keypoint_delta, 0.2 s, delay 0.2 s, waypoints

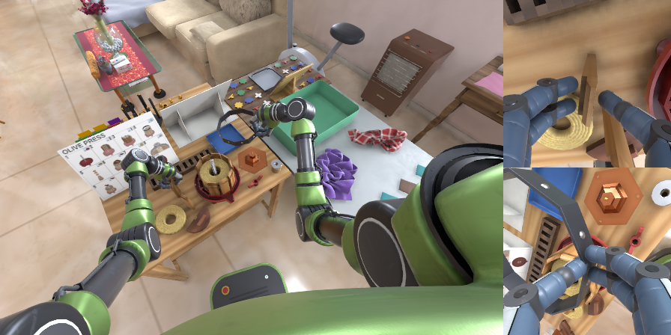R 27 655 568, -31 92 22, 85 37 -38, 0, tips 0 -7 145, 12 7 146, -12 7 146. L -372 873 433, -6 100 1, 96 5 28, 19, tips 0 19 145, 12 -17 147, -12 -17 146. Base. Camera 1757, 0 86 51, 100 0 0

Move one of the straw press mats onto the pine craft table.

R500498500500500500500500500t500523486i500482490m500483491 L500492500504500501496500499t500501500i500498500m500498500 B500500500
